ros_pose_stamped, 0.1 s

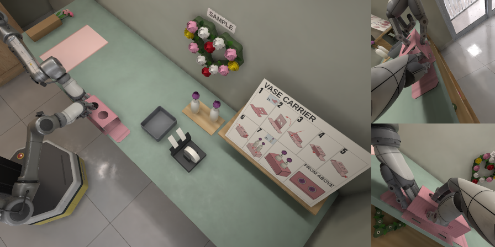R 583 13 863, 30 17 -94, 82 45 35, 15, tips 16 37 133, 25 70 136, 7 66 135, -11 47 61. L 543 125 785, 2 -3 -100, -52 85 -4, 39, tips 30 -105 101, 30 -153 106, 4 -166 110, -19 -157 105. Base. Camera 858 -641 1930, 13 38 -91, 95 -32 0
right_pose: {position: {x: 0.5826, y: 0.0129, z: 0.8629}, orientation: {x: 0.502, y: 0.847, z: 0.151, w: 0.088}}
right_gripper: {position: 0.0153}
right_thumb: {thumb_x: 0.0163, thumb_y: 0.0366, thumb_z: 0.1332}
right_index: {index_x: 0.0254, index_y: 0.0701, index_z: 0.1358}
right_middle: {middle_x: 0.0065, middle_y: 0.0662, middle_z: 0.1353}
right_ring: {ring_x: -0.0109, ring_y: 0.0467, ring_z: 0.0606}
left_pose: {position: {x: 0.5432, y: 0.1248, z: 0.7852}, orientation: {x: -0.271, y: 0.962, z: -0.019, w: 0.003}}
left_gripper: {position: 0.0389}
left_thumb: {thumb_x: 0.0304, thumb_y: -0.1045, thumb_z: 0.1011}
left_index: {index_x: 0.0304, index_y: -0.1532, index_z: 0.1060}
left_middle: {middle_x: 0.0038, middle_y: -0.1660, middle_z: 0.1099}
left_ring: {ring_x: -0.0190, ring_y: -0.1566, ring_z: 0.1052}
base: {forward: 0.0000, left: 0.0000, turn_left: 0.000}

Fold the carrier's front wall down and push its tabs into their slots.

right_pose: {position: {x: 0.5818, y: 0.0140, z: 0.8559}, orientation: {x: 0.501, y: 0.847, z: 0.152, w: 0.089}}
right_gripper: {position: 0.0028}
right_thumb: {thumb_x: 0.0166, thumb_y: 0.0382, thumb_z: 0.1324}
right_index: {index_x: 0.0254, index_y: 0.0695, index_z: 0.1353}
right_middle: {middle_x: 0.0057, middle_y: 0.0653, middle_z: 0.1347}
right_ring: {ring_x: -0.0109, ring_y: 0.0468, ring_z: 0.0606}
left_pose: {position: {x: 0.5416, y: 0.1264, z: 0.7789}, orientation: {x: -0.272, y: 0.962, z: -0.025, w: -0.028}}
left_gripper: {position: 0.0239}
left_thumb: {thumb_x: 0.0304, thumb_y: -0.1051, thumb_z: 0.1008}
left_index: {index_x: 0.0299, index_y: -0.1543, index_z: 0.1048}
left_middle: {middle_x: 0.0038, middle_y: -0.1522, middle_z: 0.1217}
left_ring: {ring_x: -0.0190, ring_y: -0.1564, ring_z: 0.1050}
